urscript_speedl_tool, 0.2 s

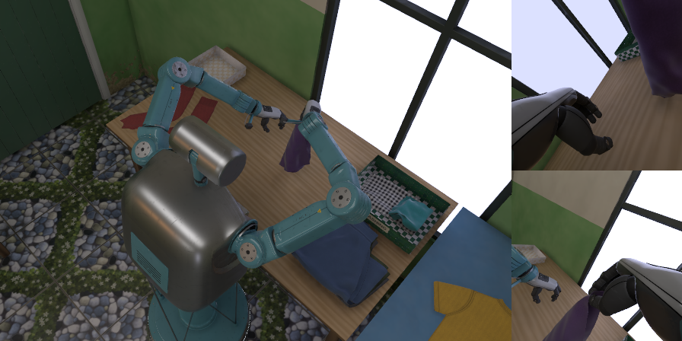R 197 1176 1050, -17 92 36, 42 -26 87, 0, tips 14 43 122, 21 55 124, 5 53 123. L 117 1436 1232, 17 98 4, -95 18 -27, 40, tips 15 -19 124, 21 -74 126, 4 -74 125. Base. Camera 1538, 2 82 58, 100 -3 0

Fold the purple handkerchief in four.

speedl(in_tool([0.020, -0.013, -0.004, 0.04, 0.03, -0.28]), a=5) # right
rq_move(255) # right
set_thumb([0.000, 0.000, 0.000]) # right
set_index([0.000, 0.000, 0.000]) # right
set_middle([0.000, 0.000, 0.000]) # right
speedl(in_tool([0.000, 0.000, 0.000, 0.00, 0.00, 0.00]), a=5) # left
rq_move(149) # left
set_thumb([0.000, 0.000, 0.000]) # left
set_index([0.000, 0.000, 0.000]) # left
set_middle([0.000, 0.000, 0.000]) # left
set_base([0.000, 0.000, 0.00])
